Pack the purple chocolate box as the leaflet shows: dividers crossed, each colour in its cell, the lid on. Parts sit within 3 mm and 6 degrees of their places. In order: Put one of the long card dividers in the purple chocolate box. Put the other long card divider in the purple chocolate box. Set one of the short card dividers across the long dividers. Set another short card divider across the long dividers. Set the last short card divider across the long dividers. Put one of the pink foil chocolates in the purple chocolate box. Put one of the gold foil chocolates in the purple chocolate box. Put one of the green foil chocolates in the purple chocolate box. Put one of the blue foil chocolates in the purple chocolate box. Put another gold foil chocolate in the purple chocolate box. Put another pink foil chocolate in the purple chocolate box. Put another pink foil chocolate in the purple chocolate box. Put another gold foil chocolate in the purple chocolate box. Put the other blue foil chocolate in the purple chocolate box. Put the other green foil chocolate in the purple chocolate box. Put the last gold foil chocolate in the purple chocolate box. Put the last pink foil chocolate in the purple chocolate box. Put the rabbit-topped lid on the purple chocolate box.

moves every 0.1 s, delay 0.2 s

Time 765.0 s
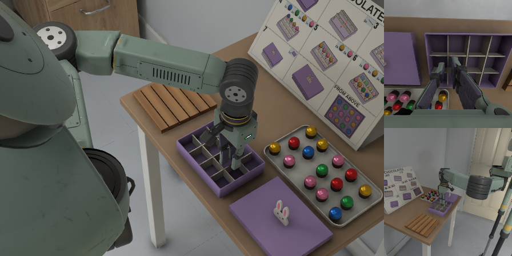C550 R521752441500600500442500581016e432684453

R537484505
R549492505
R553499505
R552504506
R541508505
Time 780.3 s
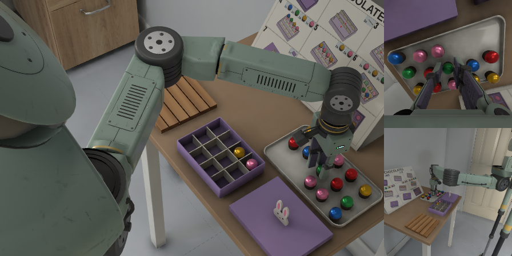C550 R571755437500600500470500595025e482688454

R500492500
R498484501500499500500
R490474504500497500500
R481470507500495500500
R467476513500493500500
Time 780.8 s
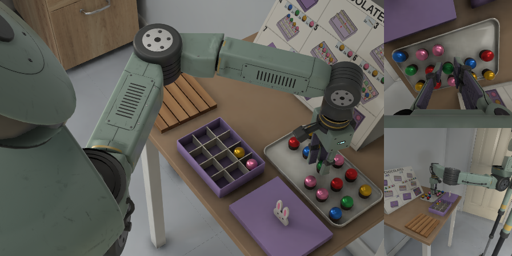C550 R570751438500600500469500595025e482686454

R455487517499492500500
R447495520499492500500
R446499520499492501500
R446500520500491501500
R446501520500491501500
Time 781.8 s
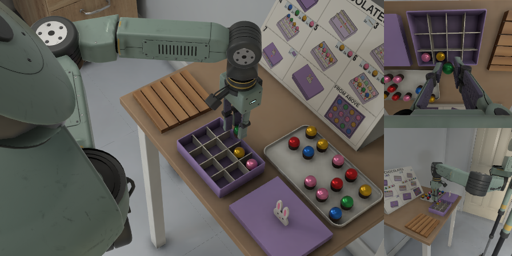C550 R522743457500600500444500583025e433681453

R498506501
R500504500
hold
R500501500
hold
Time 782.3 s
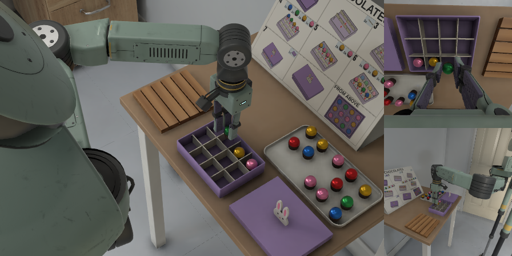C550 R519746458500600500442500582025e429682452

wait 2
R500505500
R500511500
R500514500
R500513500
R500510500
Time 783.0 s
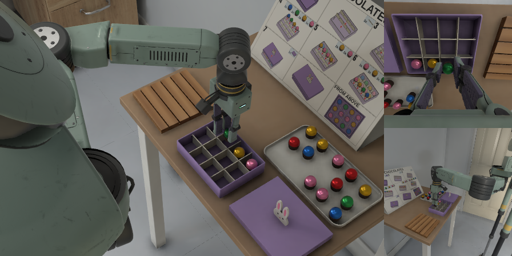C550 R519749458500600500442500582025e429684452

R500506500
R500503500
R500501500500500500510
hold
hold
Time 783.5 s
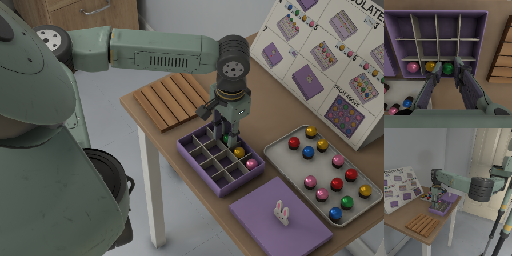C550 R519753458500600500442500582025e429686452

hold
hold
R500500500500500500492
hold
hold
hold
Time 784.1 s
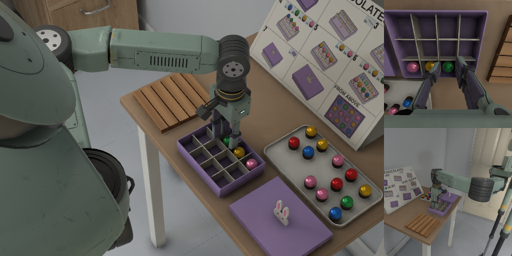C550 R519753458500600500443500582035e429686452

hold
R502492499500500500504
R505485496
R514481487
R526481477
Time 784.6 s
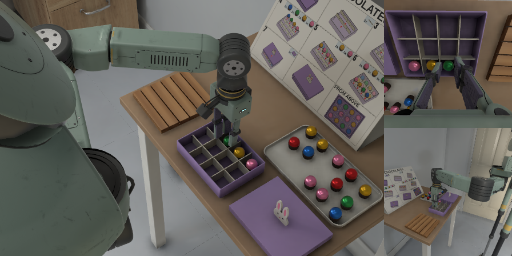C550 R519752458500600500443500582027e429685452

R537488468
R543496464
R545499462
R544500462
R544500461
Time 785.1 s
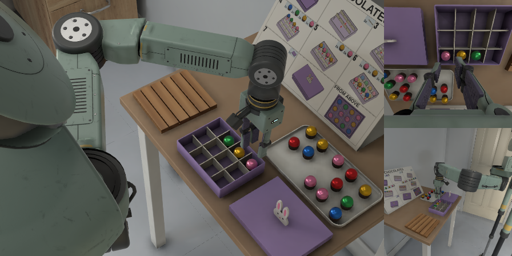C550 R536745442499600500443499582031e445680455

R544500461
R545500461
R544501463
R542503464
R539506466
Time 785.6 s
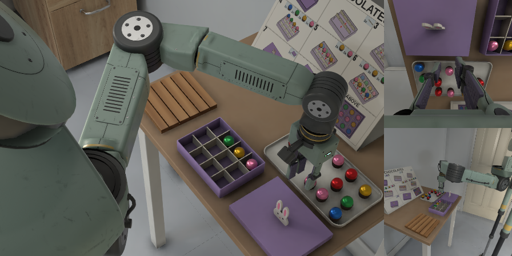C550 R560745421499600500442499582031e473679455

R526510477
R514512488
R505510496
R501506499
R500504500
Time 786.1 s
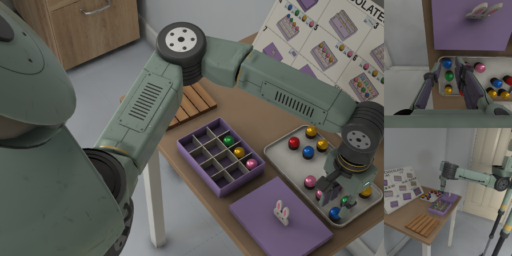C550 R574749408499600500442499582031e494681449

hold
R500501501
hold
hold
hold
R500505499
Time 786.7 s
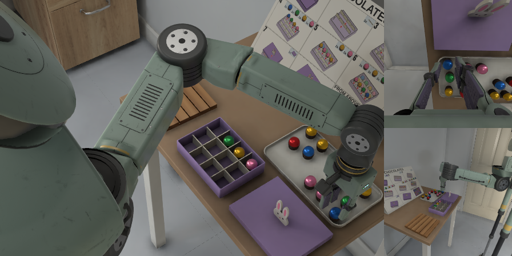C550 R574751408500600500442500582031e494682449

R500510499
R500512500
R500509500
R500505500
R500502500
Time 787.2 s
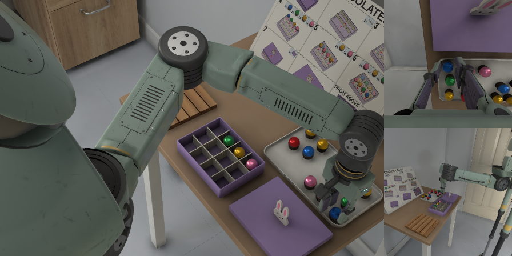C550 R574755408500600500443500582031e494684449

hold
R500500500500500500493
hold
hold
hold
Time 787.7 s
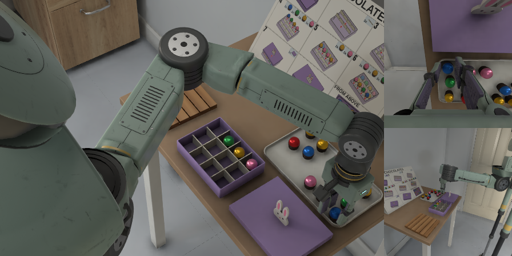C550 R574755408500600500443500582031e494685449

R501500500500500500497
hold
R500500500500500500496
R499500500500500500508
hold
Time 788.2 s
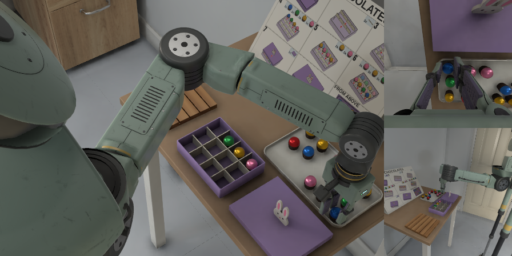C550 R574755408500600500443500582025e494685449

hold
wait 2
R500492500
R499483502
R493473507501500500500
R484469514501500501500
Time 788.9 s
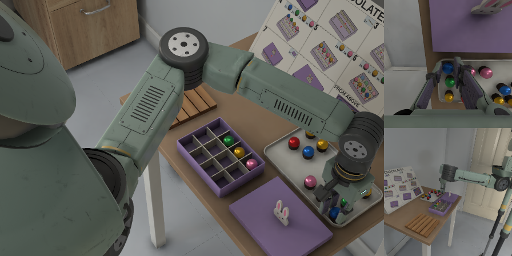C550 R574755408500600500443500582025e494684449

R472475525502500501500
R463487534502500502500
R458496539502500502500
R456499540502500503500
R456500540502500503500
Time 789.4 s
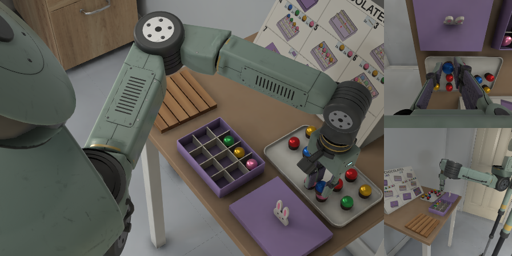C550 R564742418499600503443497582025e481677452

R456500540503500502500
R455501541503500502500
R456500540502500502500
R456500540502500502500
R456500539503500502500
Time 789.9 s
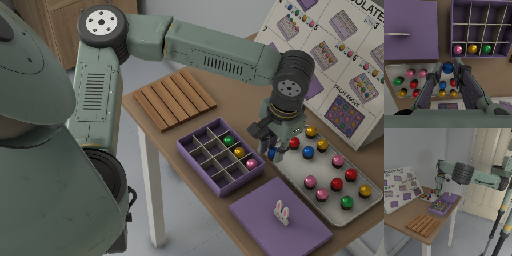C550 R540742440496600507443492582025e455676455

R457501538503500503500
R462503535
R472506526502500502500
R483507515
R493507506
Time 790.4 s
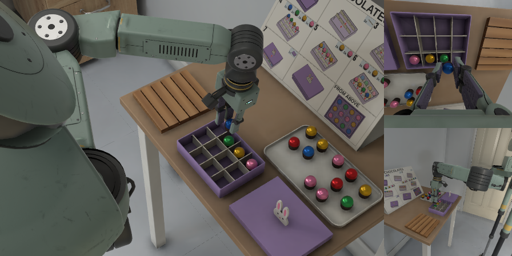C550 R518742461493599511443487581025e432676452

R499505502
R501504500
hold
R500501500
hold
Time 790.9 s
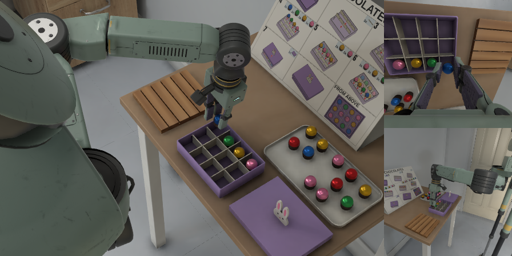C550 R514745465491599512443485581025e429677451

hold
R500506500
R500511500
R500513501
R500512501
R499510500
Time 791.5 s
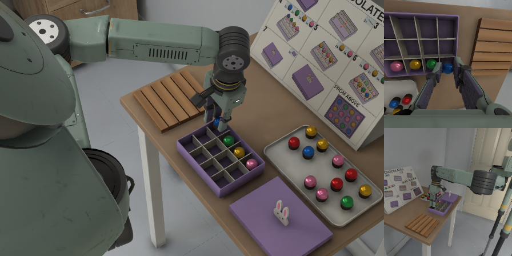C550 R513748465491599512443485581025e429679451

R500506500
R500502500
R500501500500500500510
hold
hold
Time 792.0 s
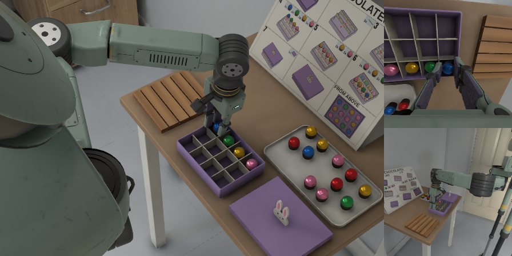C550 R513752466492599512443485581025e429681452

hold
hold
R500500500500500500492
hold
hold
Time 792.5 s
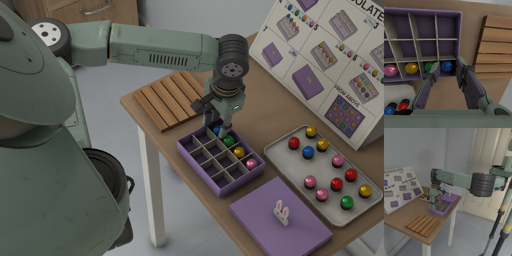C550 R513752466492599512443485581035e429681452

hold
hold
R502493500500500500504
R506486500
R519482501499500499500
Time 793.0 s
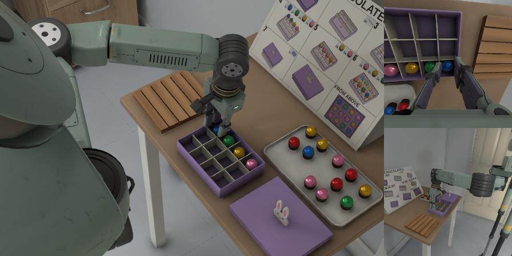C550 R513752466491599512443485581027e429681452

R533483501498500498500
R545489502497500498500
R554495502497500498500
R556500503497500498500
R557501503497500497500
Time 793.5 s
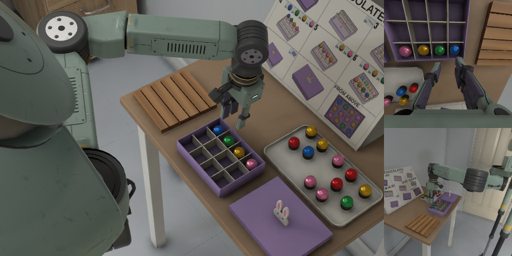C550 R524745466493599510443488581031e440678454

R556501503497500497500
R557501502497500497500
R552504502498500497500
R547507502498500497500
R533510502
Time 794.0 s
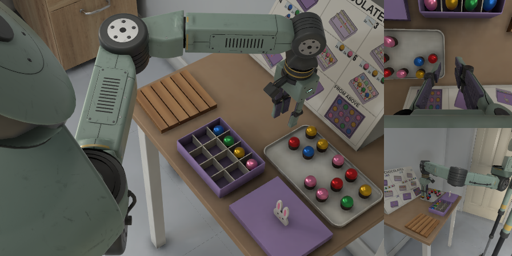C550 R557745467497600502443497582031e469682456

R517512502
R505510502
R501506501
R500504500
R500503500
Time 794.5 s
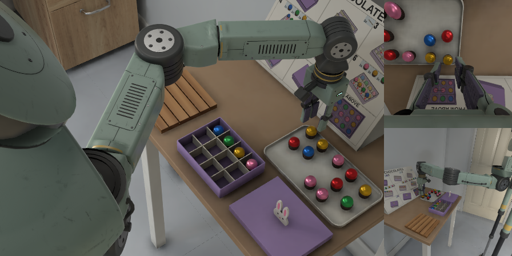C550 R571749467499600500443500582031e483687454

hold
hold
hold
R500505500
R501510500
R501511500
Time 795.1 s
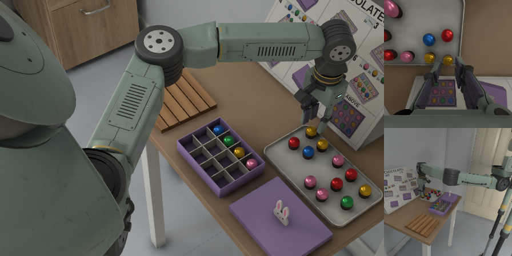C550 R572751467500600500443500582031e482687454

R500509500
R500506500
hold
hold
R500500500500500500493
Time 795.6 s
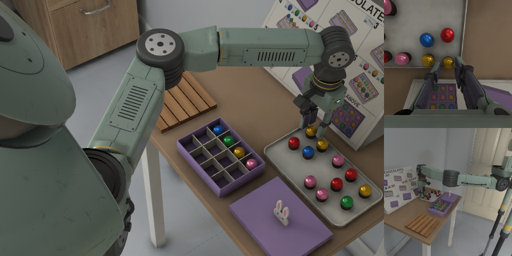C550 R572755467500600500443500582031e483690454

hold
hold
hold
hold
hold
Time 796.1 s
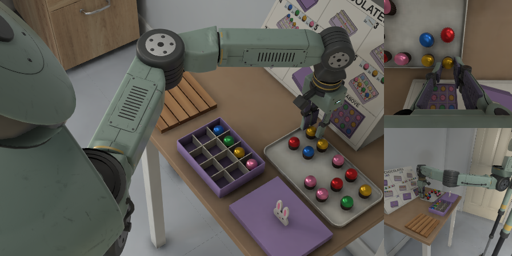C550 R572756467500600500443500582025e483690454

R500492500
R498483499
R492473495499500499500
R483469489498500499500
R471475481497500498500
R460486474497500498500
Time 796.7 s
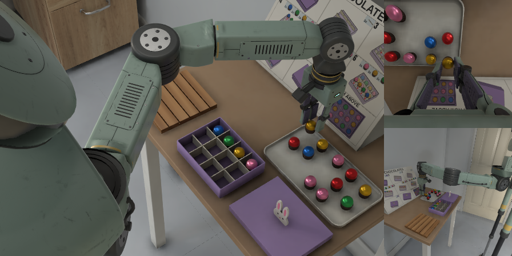C550 R570747466501600500443501582025e481686454

R453495470497500498500
R452499468496500498500
R451501467496500499500
R451501467496500499500
R453502468496500499500
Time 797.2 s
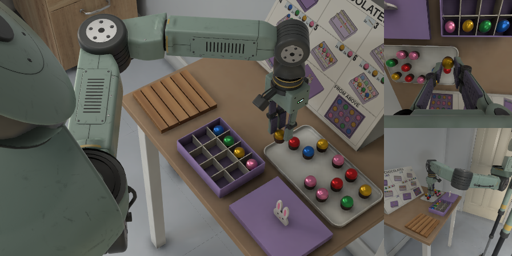C550 R547742452505600495443507582025e456683457

R457503471497500499500
R469506479497500499500
R482507488
R492507495
R498506499
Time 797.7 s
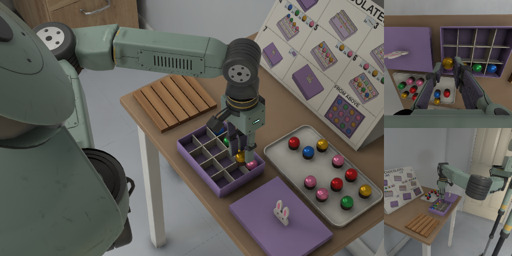C550 R526743438508599491443512581025e432684453

R500504500
R500503500
hold
hold
hold
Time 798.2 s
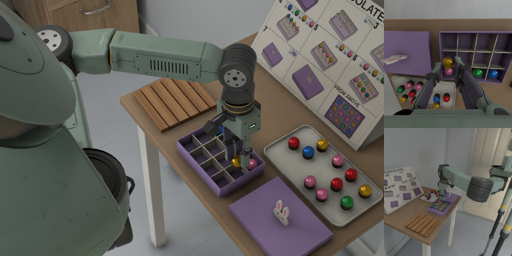C550 R524746437507599490443512581025e430686453

R500505499
R500510499
R501513499
R500513499
R500510499
R500505500
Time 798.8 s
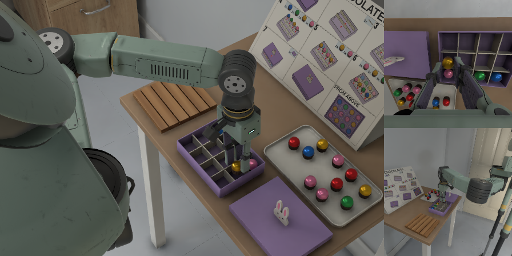C550 R525750437507599490443512581025e430688453

hold
R500501501500500500503
hold
hold
hold
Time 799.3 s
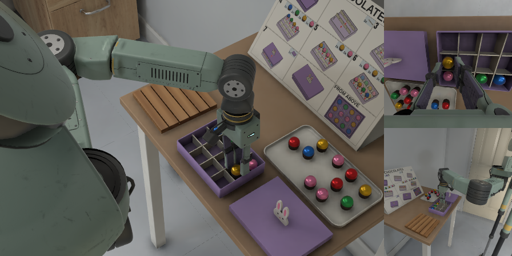C550 R525752437507599490443512581028e430689453

R503492499
R508484499501498501500
R525482497502491502500
R542485495503485502503
R555491493503482503500
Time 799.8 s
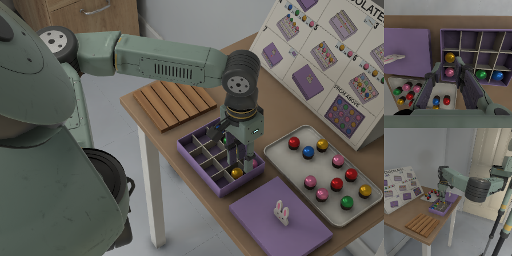C550 R527748437507599491440511579028e432687454

R559498493503480504500
R562502492503479504500
R557506493503481504500
R539510495503487502500
R522513497502493500500
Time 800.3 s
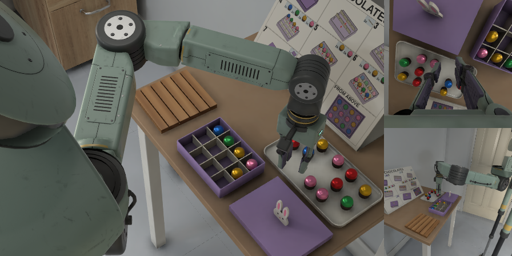C550 R554745433502600497418503557031e465680456

R509511499501497499500
R502507500
R500504500500500500500
hold
R500501500
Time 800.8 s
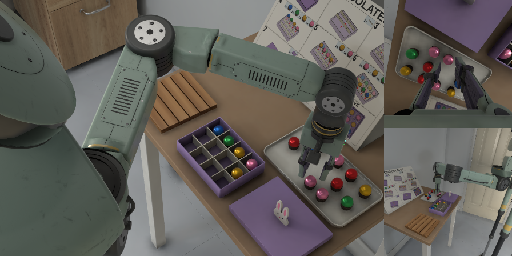C550 R566750431500600500411500546031e478681454

hold
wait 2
R500505500
R500510500
R500512500
R500509500
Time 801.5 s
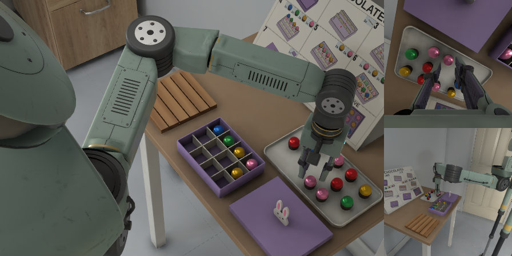C550 R566751431500600500411500546031e479682454

R500505500
R500502500
hold
R500500500500500500493
hold
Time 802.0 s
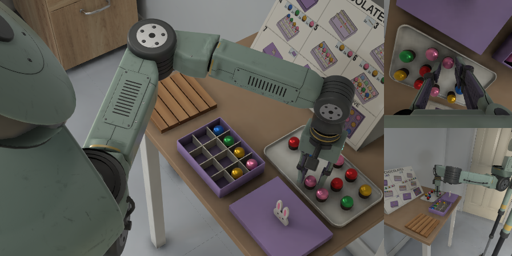C550 R566755431500600500411500546031e479684454

hold
hold
R500500500500500500497
hold
hold
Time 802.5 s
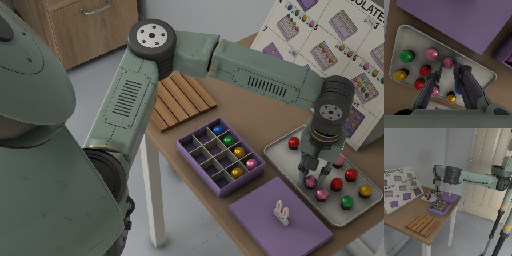C550 R566755431500600500411500546026e479684454

R499492500500500500496
R497482501500501500508
R488472503500505500500
R476468507500510500500
R459476512500514500500
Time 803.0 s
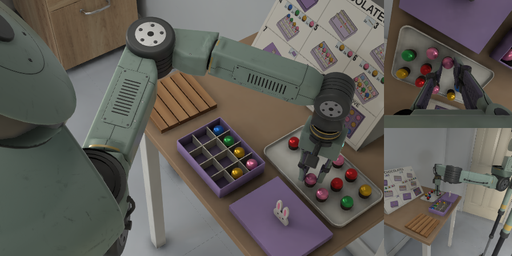C550 R565752431500600500412500547025e478682454

R448489515500516500500
R441497516499517501500
R441500516499516501500
R441502516500516501500
R447504515500515501500
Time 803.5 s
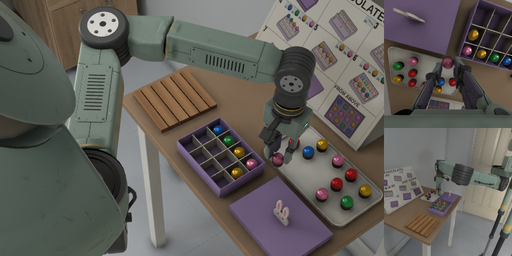C550 R543742438501600500426500567025e454678456

R461506511500511501500
R476508507500506501500
R490507503
R497506501
R500504500
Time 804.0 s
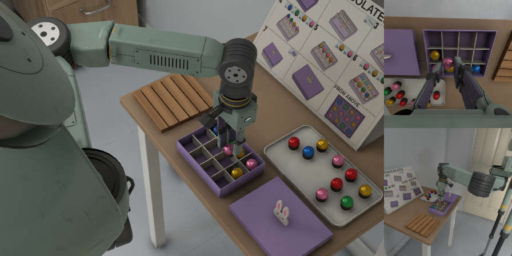C550 R521744445501600500442500581025e429681452

R501503500e499505501
hold
hold
hold
R500506500
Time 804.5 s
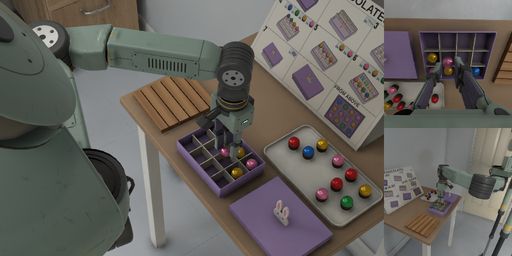C550 R519746445500600500443500582025e429683452

R500511500
R501514499
R501513499
R500510500
R499505500
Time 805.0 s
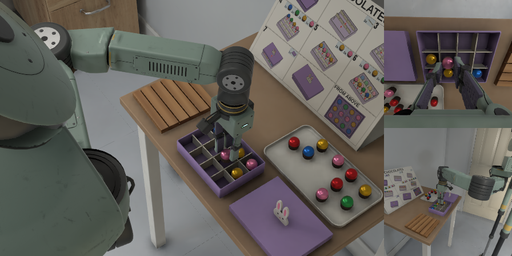C550 R519750445500600500443500582025e429684452

R499502500
R500501500500500500510
hold
hold
hold
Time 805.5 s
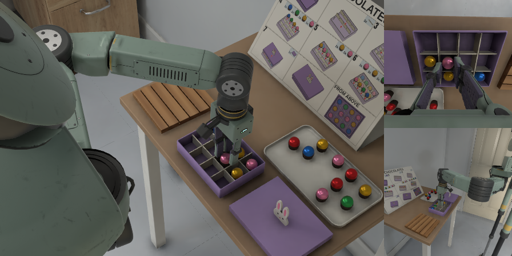C550 R519753445500600500443500582025e429686452

hold
R500500500500500500492
hold
hold
hold
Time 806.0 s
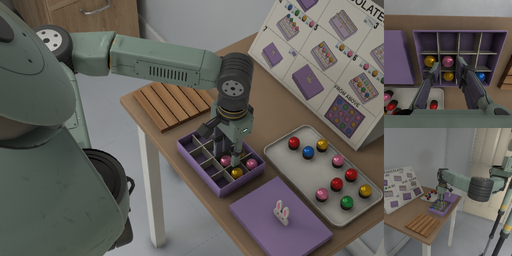C550 R519753445500600500443500582035e429686452

hold
R501494500500500500503
R505486498
R516481494
R528481489
